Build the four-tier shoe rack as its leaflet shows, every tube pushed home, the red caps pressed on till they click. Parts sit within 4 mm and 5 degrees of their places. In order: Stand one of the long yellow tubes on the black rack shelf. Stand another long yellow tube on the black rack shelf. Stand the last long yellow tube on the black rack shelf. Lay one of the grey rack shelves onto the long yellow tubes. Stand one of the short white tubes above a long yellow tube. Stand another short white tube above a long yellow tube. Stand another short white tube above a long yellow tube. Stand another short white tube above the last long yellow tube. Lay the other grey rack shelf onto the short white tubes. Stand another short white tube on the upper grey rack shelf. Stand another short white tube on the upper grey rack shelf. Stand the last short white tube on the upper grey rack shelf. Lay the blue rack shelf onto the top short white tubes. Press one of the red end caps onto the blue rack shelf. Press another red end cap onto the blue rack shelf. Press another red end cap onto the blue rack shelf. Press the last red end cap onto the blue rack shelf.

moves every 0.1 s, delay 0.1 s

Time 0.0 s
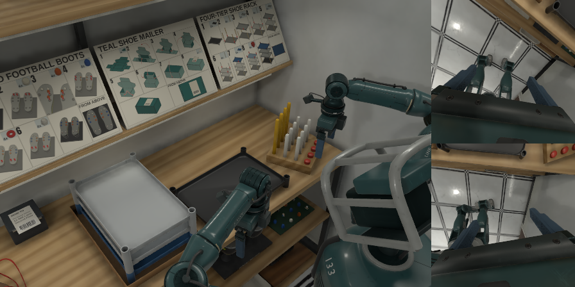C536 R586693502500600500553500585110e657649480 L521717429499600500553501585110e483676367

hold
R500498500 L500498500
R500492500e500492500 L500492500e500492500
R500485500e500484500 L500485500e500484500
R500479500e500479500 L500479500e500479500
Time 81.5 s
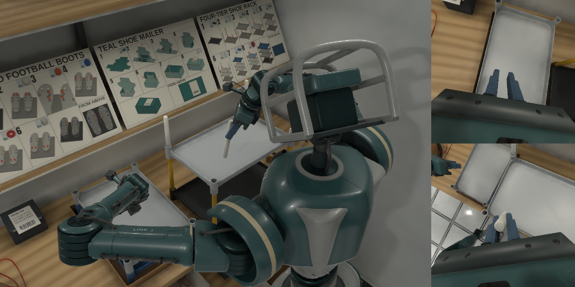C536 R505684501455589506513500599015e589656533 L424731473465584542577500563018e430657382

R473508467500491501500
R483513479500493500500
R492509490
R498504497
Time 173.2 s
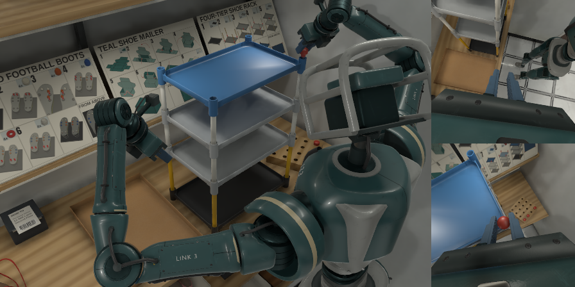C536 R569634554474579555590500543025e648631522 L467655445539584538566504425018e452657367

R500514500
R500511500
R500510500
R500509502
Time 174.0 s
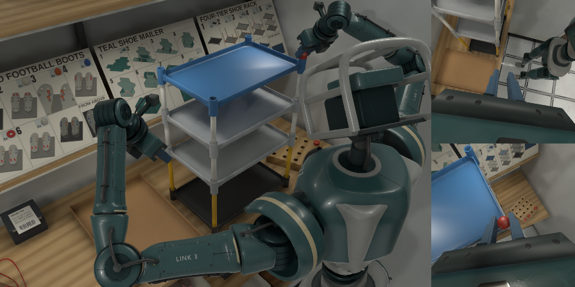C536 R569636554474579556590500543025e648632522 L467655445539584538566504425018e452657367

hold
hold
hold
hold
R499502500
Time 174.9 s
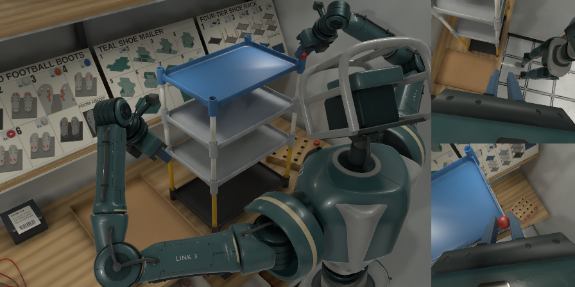C536 R569636554473578556590500543025e648632522 L467655445539584539566504425018e452657367

hold
hold
hold
hold
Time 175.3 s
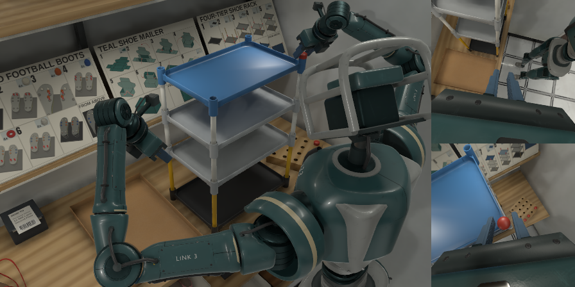C536 R569637554473579556590500543044e648633522 L467655445539584538566504425018e452657367

R501498498
R504487492
R508475489500501500496
R516473500499505500500e500488495
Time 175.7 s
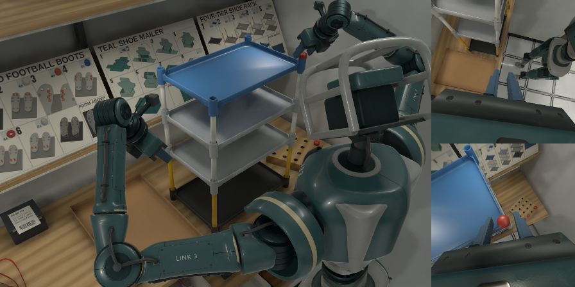C536 R570633552473578556590500543044e648630521 L467655445539584538566504425018e452657367

R524479517499509500500e502492495
R528489534499513500500e502498498
R530497545499515500500e501502501
R529501548499515499500e499502502
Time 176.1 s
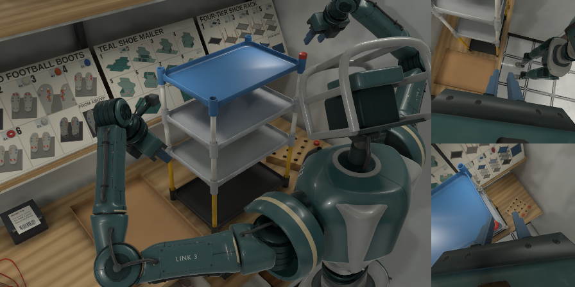C536 R581625561482579558596501529040e649629520 L467655445539584539566504425018e452657367

R529502547499515499500e497502502
R529506546499516500500e495502503
R528513545499517500500e496503504
R526522541500516499500
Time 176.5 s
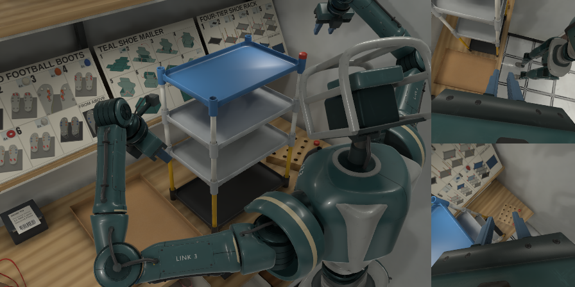C536 R593627582496581558600501506040e647630522 L467655445539584539566504425018e452657367

R523530535500514499500
R518539528500510500500
R513546520500505500500
R509551513500503500500
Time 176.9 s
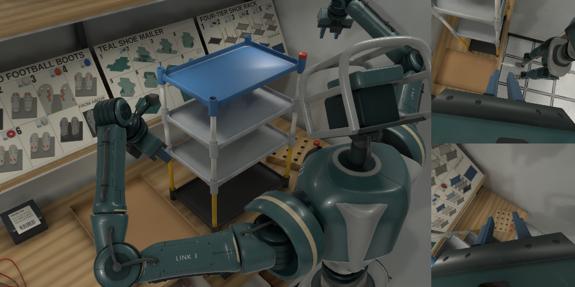C536 R602641596506582557599500488040e649637524 L467655445539584539566504425018e452657367

R506553507501502500500
R504553504500502500500e515519496
R503554503500502500500e513517496
R502553502500502500500e510516497
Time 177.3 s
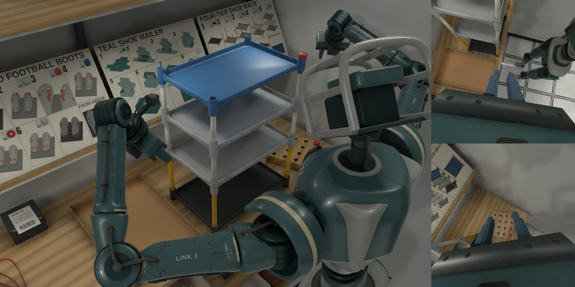C536 R605665599509582557599500485040e656646522 L467655445539584538566504425018e452657367

R503553502500502500500e509515497
R504554502500503500500
R503554502
R503554503500502500500
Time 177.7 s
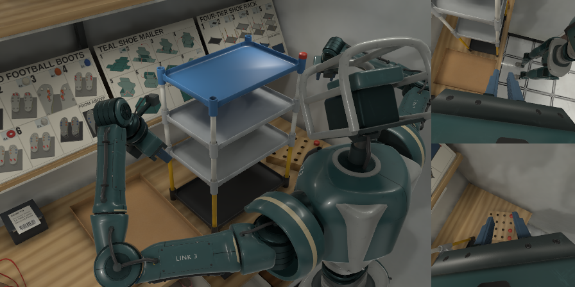C536 R606688600511581557598500481040e658652522 L467655445539584538566504425018e452657367

R503553502500502500500
R503553501500502500500
R504553500500502500500
R504553500e494505504
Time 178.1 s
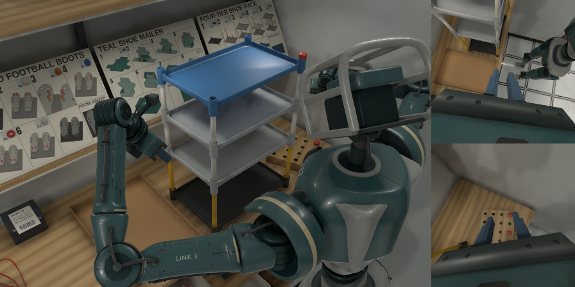C536 R607712600513582556598500478040e658657522 L467655445539584539566504425018e452657367

R503553499
R503553497
R504554497
R504552501
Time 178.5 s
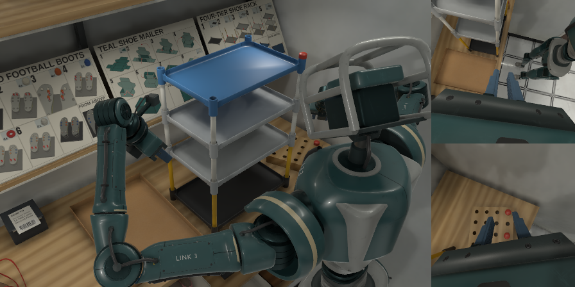C536 R609735599513582556597500477040e653660525 L467655445539584539566504425018e452657367

R504549505
R504542509
R504531512
R503515509
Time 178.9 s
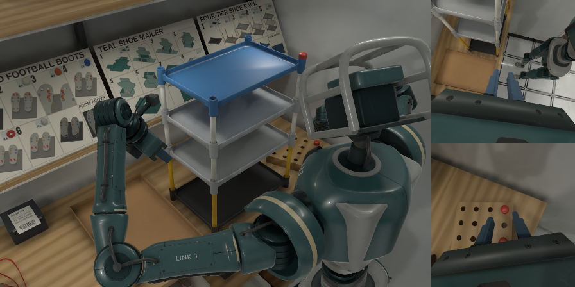C536 R610755602513582556597500477040e645666529 L467655445539584538566504425018e452657367

R501504503
hold
hold
R502509506
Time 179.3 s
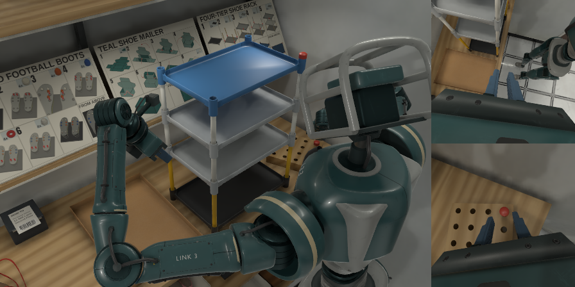C536 R611757604513582556597500477040e645667529 L467655445539584539566504425018e452657367

R503518512
R504522513
R504521513
R503518511
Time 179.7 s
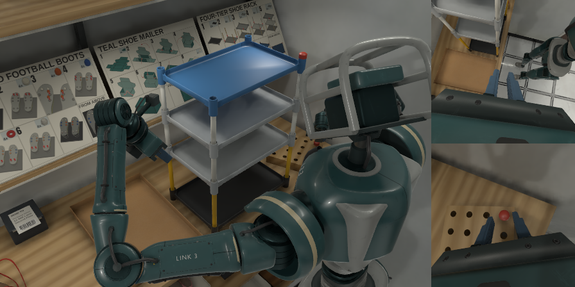C536 R612764608513582556597500477040e640671531 L467655445539584538566504425018e452657367

R502514509
R501507505
hold
R500500500500500500460
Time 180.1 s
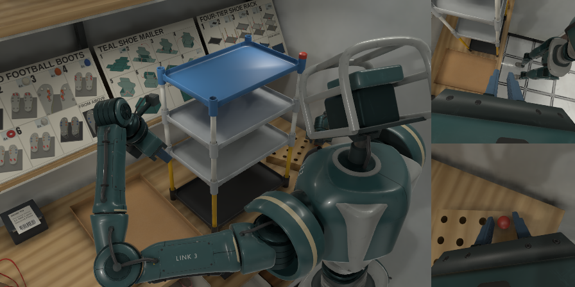C536 R613769612513582556597500477040e635675531 L467655445539584538566504425018e452657367

hold
hold
hold
hold
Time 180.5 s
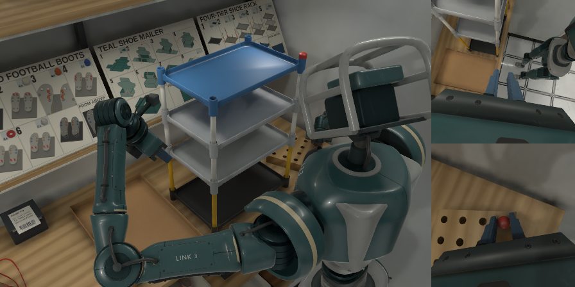C536 R613770612513582556597500477026e634675531 L467655445539584538566504425018e452657367

hold
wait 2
R500483500
R500464500
R501449500e523471497
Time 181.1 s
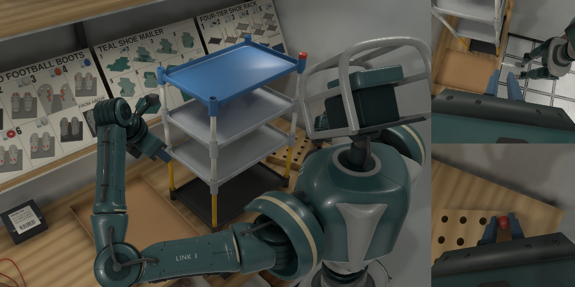C536 R613765612513582556597500477025e639671531 L467655445539584538566504425018e452657367

R500442501
R497439504
R495438507
R494439507
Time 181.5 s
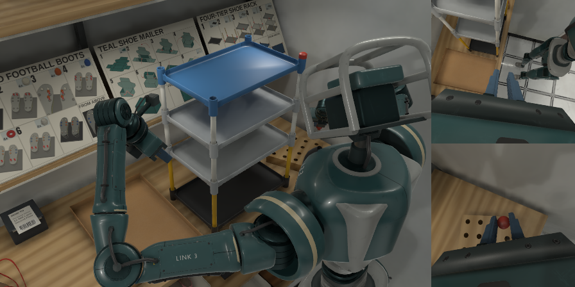C536 R612740613513582556597501478025e648661528 L467655445539584539566504425018e452657367

R493438507
R495438506499498500500e505482496
R496438503499495500500
R498438501500494500500
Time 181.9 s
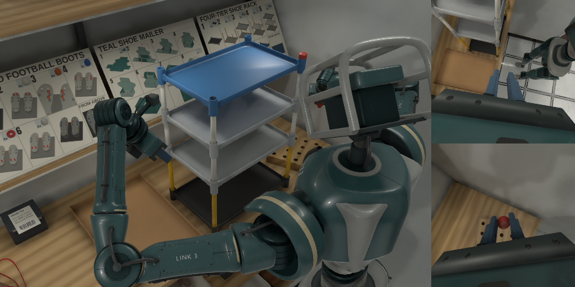C536 R610713615511582556598500480025e651654526 L467655445539584538566504425018e452657367

R499438501500494500500
R499438501500495500500
R499438500500495500500
R499438500500494499500e493482501
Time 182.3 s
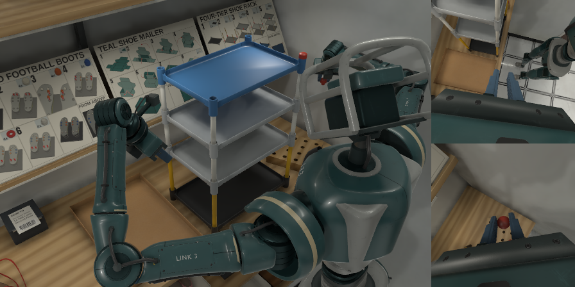C536 R609685616506582557599501489025e651649525 L467655445539584538566504425018e452657367

R499438500500494499500e490476500
R499438500500494500500
R498437499500494500500
R495439496500494500500
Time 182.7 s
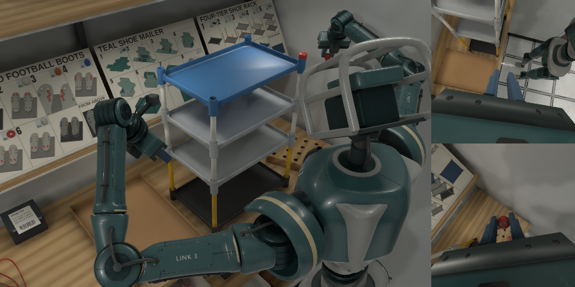C536 R609658616501582557600500498025e646639526 L467655445539584538566504425018e452657367

R490440492500494500500
R482446482500491500500
R473454472500488500500
R465468463500486500500e501486493
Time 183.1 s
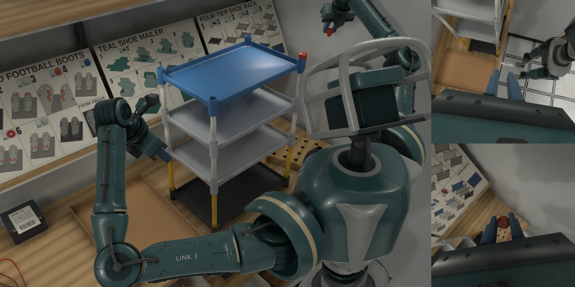C536 R603633610494582557599500510025e639629525 L467655445539584538566504425018e452657367

R460480457500485500500e506492494
R457491454500485500500e508498496
R456498453500486500500e505501498
R456501453499486500500e502500499
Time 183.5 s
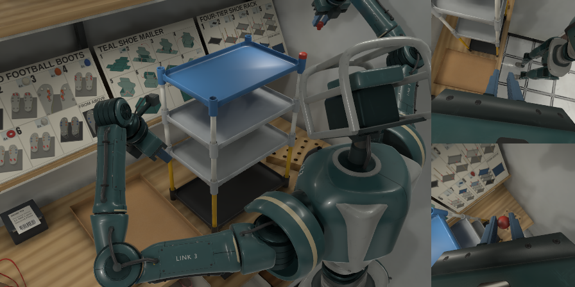C536 R586625591482582555595499532025e641627523 L467655445539584538566504425018e452657367

R456501453499486501500e498498500
R455501452499486501500e494496500
R455501452499486500500e490494500
R455500452500486500500e487492501
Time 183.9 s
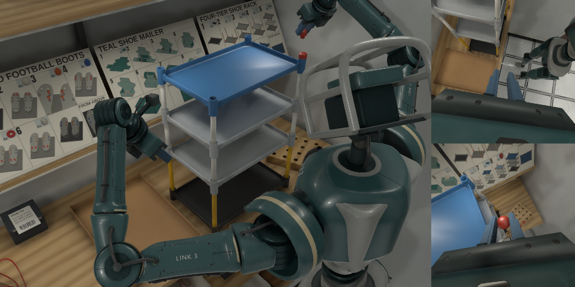C536 R567626570471582550586500550025e639625523 L467655445539584538566504425018e452657367

R455501452500487500500e485491501
R456501452499487501500e482490500
R456501452499486501500e479489499
R456500452500486500500
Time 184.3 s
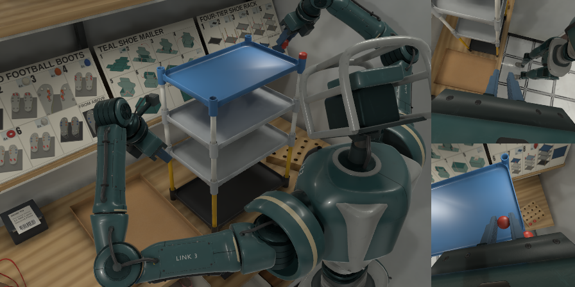C536 R548626549462582543575500566025e631621523 L467655445539584538566504425018e452657367

R456500451500486500500
R456500451500486500500
R457500452499486501500e470487494
R457500451499486501500e468486492
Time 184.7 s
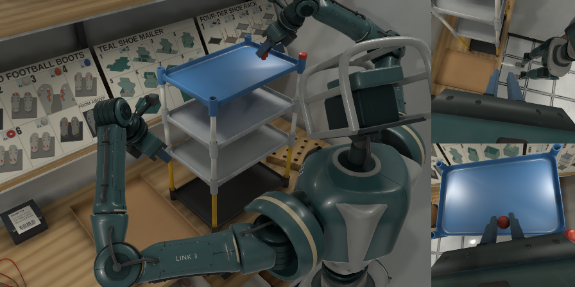C536 R529626528454582535559499580025e618615521 L467655445539584538566504425018e452657367

R458499451500486500500e465488491
R457500451500486500500e462490489
R457500452500487501500e462492487
R458500453500487501500e462493485
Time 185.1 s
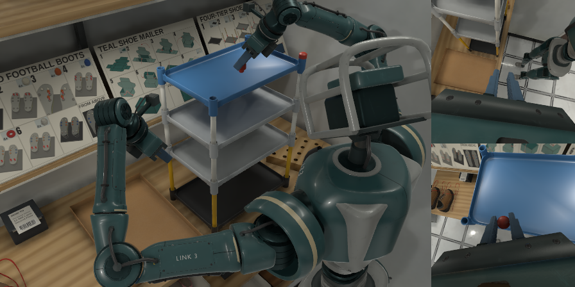C536 R511626507448582524542500591025e602611516 L467655445539584538566504425018e452657367

R461501455500487500500e463495485
R470508465500490500500e472499490
R481514477500494501500e483503496
R491510490499497501500e493503499
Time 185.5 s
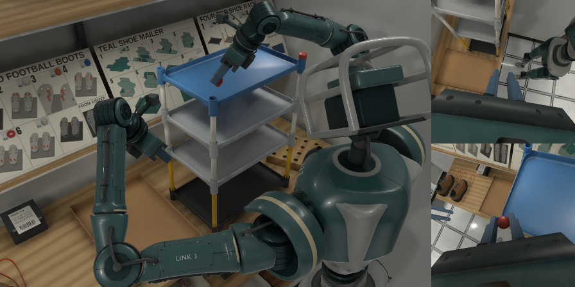C536 R496628490445582516527499596025e590610512 L467655445539584539566504425018e452657367

hold
hold
R500500500
R500502500
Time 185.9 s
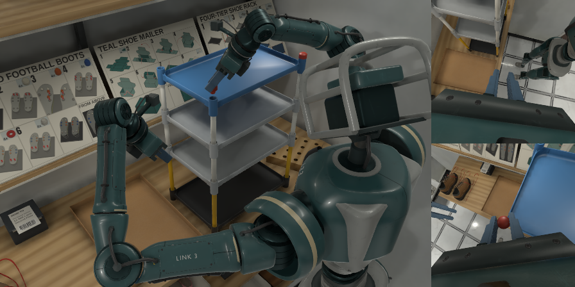C536 R495630488444582514525500597025e589610512 L467655445539584538566504425018e452657367

R501508500
R501514500
R500516501
R500515501
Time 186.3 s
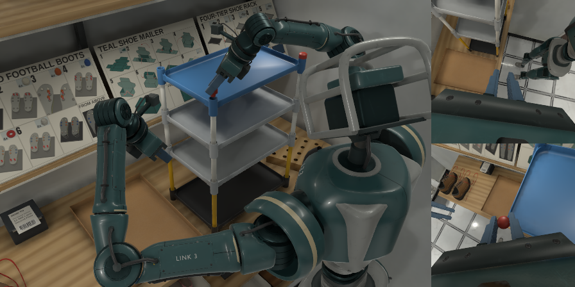C536 R495634488444582514525500597025e590612513 L467655445539584539566504425018e452657367

R500513500
R500510500
R500510500
hold
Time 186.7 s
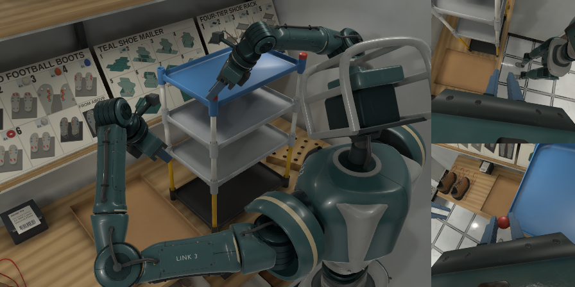C536 R495637488443581515525500597025e590613515 L467655445539584539566505425018e452657367

R498506501
R498502501
R499498501
R500495500
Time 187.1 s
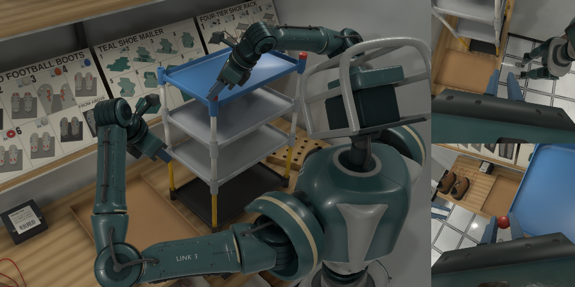C536 R495637488444582514525500597025e590613514 L467655445539584538566504425018e452657367

hold
hold
R500498500
hold
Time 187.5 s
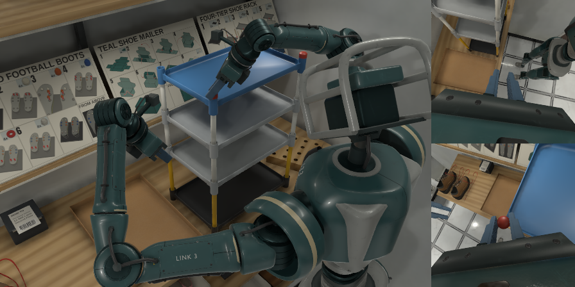C536 R495636488444582514525501597025e590612514 L467655445539584538566504425018e452657367

hold
R500503500
R500506500501500500519
hold
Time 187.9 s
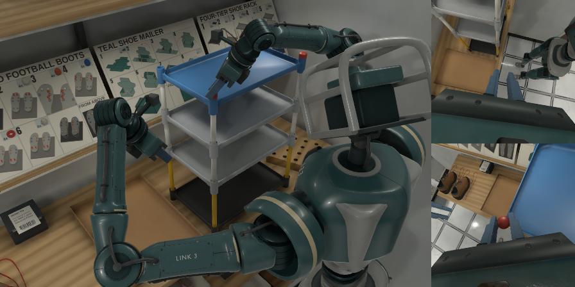C536 R495637488444582514525500597025e589613514 L467655445539584539566504425018e452657367

hold
hold
hold
hold
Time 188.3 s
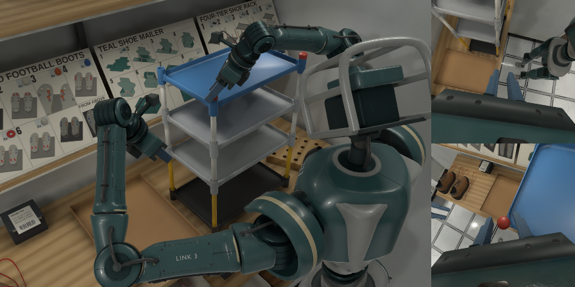C536 R495637488444582514525500597044e590613514 L467655445539584538566504425018e452657367

hold
R508486498
R517473498500500500496e512488495
R527471509500504500500e523488498
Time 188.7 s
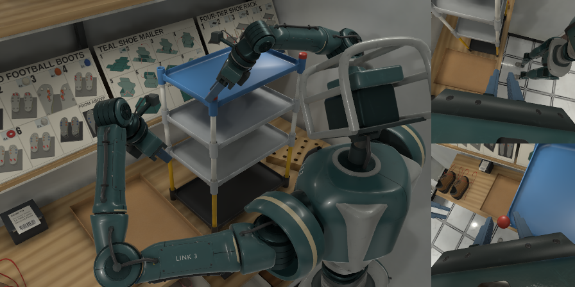C536 R497633488444582514525500597044e592611513 L467655445539584538566504425018e452657367

R534478523501508501500
R537488535501510501500
R537496541501512500500
R537500544501513500500e536507511
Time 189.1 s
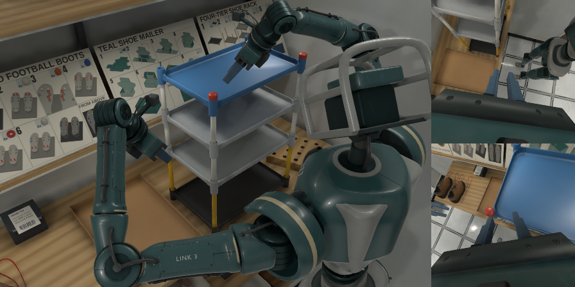C536 R512625499445581522536499593040e606611517 L467655445539584539566504425018e452657367

R537500543501513501500e537507509
R538499543501513501500e535509507
R538500543501513500500e532511506
R538500544502513500500e531512505
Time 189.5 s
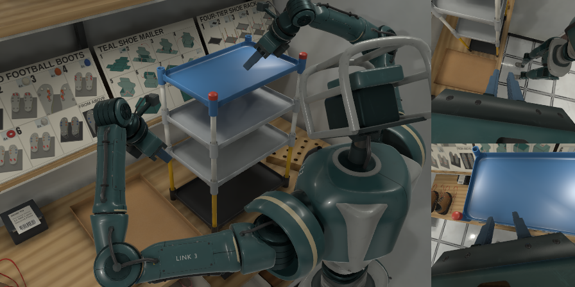C536 R528625518450580533554499584040e621615521 L467655445539584539566504425018e452657367

R537500544502513501500e529513504
R538500543501513501500e527513503
R538500543501513500500e525513502
R538500544501513500500e523512501
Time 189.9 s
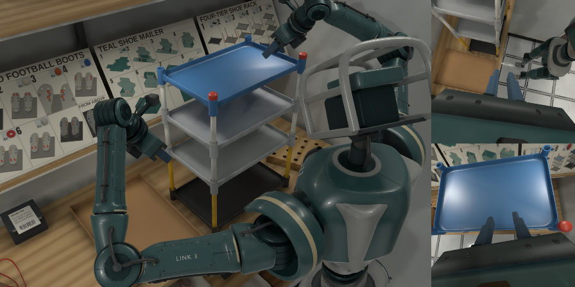C536 R544625537456578544569498572040e634621522 L467655445539584539566504425018e452657367

R538500543501513501500e522513500
R539499543502513501500e520512499
R539500543502513500500e517512499
R538500542501513501500e514511500
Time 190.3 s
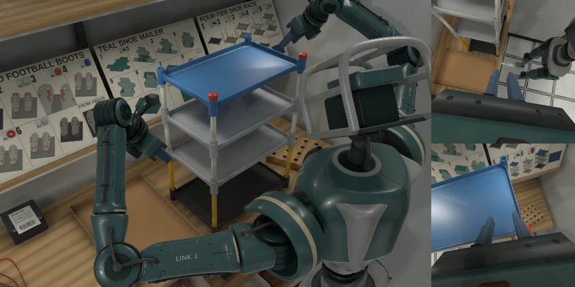C536 R561625555464577553581498558040e643626522 L467655445539584539566504425018e452657367

R538502542501514501500e512510500
R538507542501515501500e513511499
R536514540502515501500e513514500
R532525536502514500500e515518500
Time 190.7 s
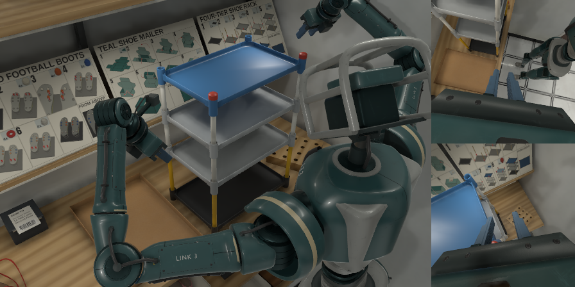C536 R577627574475576560592499540040e648631522 L467655445539584539566504425018e452657367

R527535530502512500500
R520544522501509501500
R513550514501507500500
R507553507501505500500
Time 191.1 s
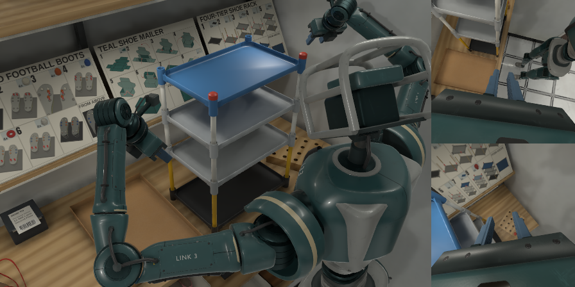C536 R587643586485575565597499524040e655642522 L467655445539584539566504425018e452657367

R503554503501505500500
R501555501500505500500
R500555500500504500500
R501555500500504501500
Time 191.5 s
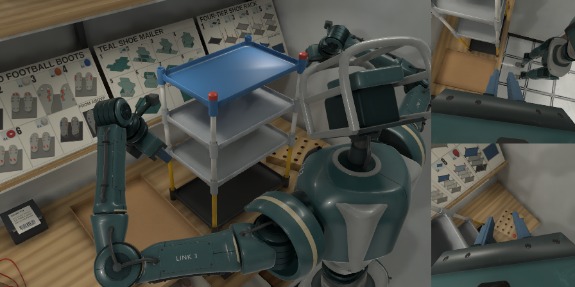C536 R589667587489574567599499517040e660650520 L467655445539584538566504425018e452657367

R501554501500504501500e507510496
R501554501501504500500e504507498
R501555500501504500500
R502556499500504500500
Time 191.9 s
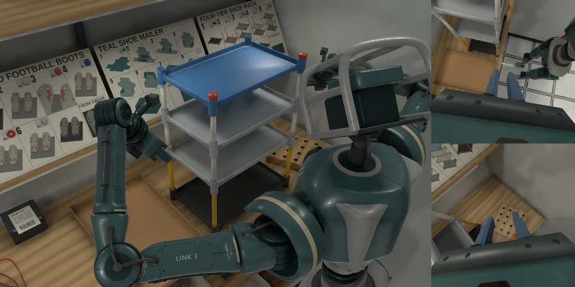C536 R589691587493573568599499511040e662654520 L467655445539584538566504425018e452657367

R503555498500504500500
R504554496501504500500
R507553493501503501500
R510552489500502501500
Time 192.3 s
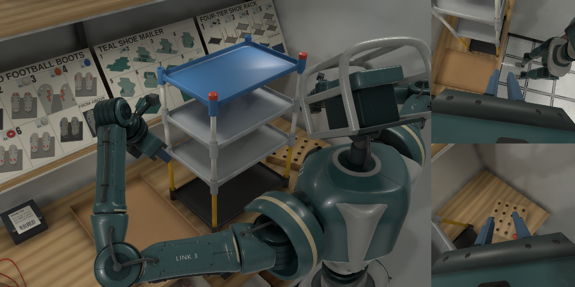C536 R590715586497573569600500505040e660658521 L467655445539584538566504425018e452657367

R513551485
R516550482
R517548481
R517549485
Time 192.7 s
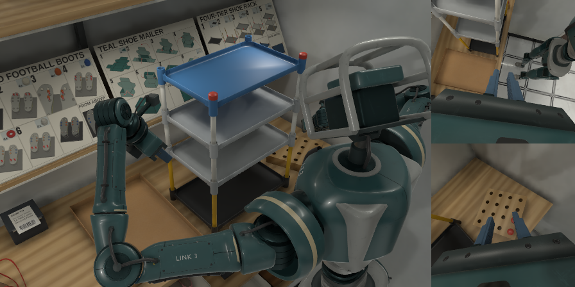C536 R597737579498573568600500503040e661662520 L467655445539584538566504425018e452657367

R514548492
R509541503
R504530512
R501516510
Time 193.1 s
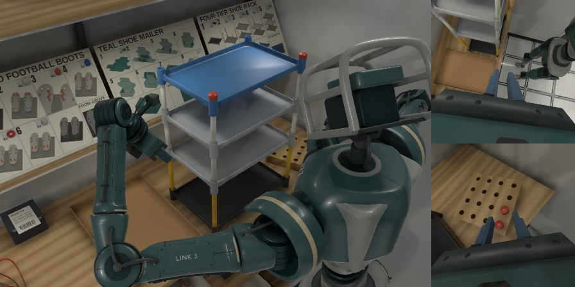C536 R602756578497573568600501503040e656667523 L467655445539584538566504425018e452657367

hold
hold
R500499500
hold
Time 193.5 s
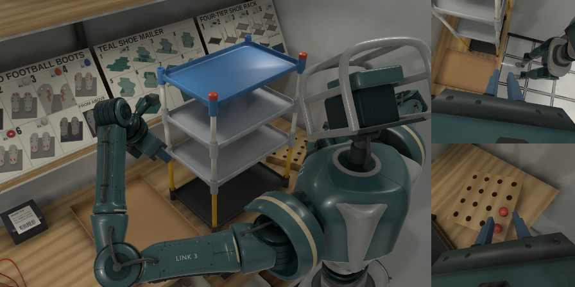C536 R602758579497573568600501503040e656667524 L467655445539584539566504425018e452657367

R501500499 L501500499 B502500500
R503500497 L502500496 B504500500
R504500495 L503500494 B506499500
R505500493 L505500493 B509499500
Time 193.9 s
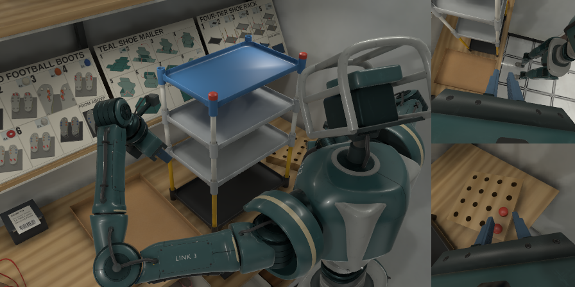C536 R602758579497573568600501503040e656667524 L467655444539584539566504425018e452657366

R506501491501500499500 L507500491 B512498500
R507501489 L506500490 B513498500
R507501488 L507500489 B514498500
R508500488 L508500488 B514498500
